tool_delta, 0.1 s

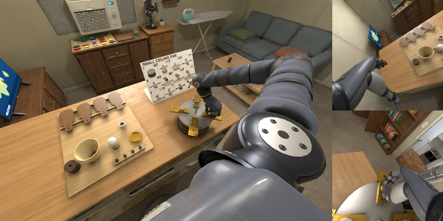R 257 577 459, -1 100 1, 85 1 -52, 18, tips 13 29 124, 24 63 125, 6 62 125, -9 41 58, -21 40 53. L -466 284 -36, 0 100 0, 64 0 -77, 96, tips 15 12 123, 21 -106 124, 4 -106 125, -13 -107 122, -28 -104 102. Base. Head -40 50. Camera 715, 0 77 64, 100 0 0

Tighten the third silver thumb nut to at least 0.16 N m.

R502502501500501557485t506520494i498492498m500495498r499501499l500500499 L501500500 B500500500 E500500
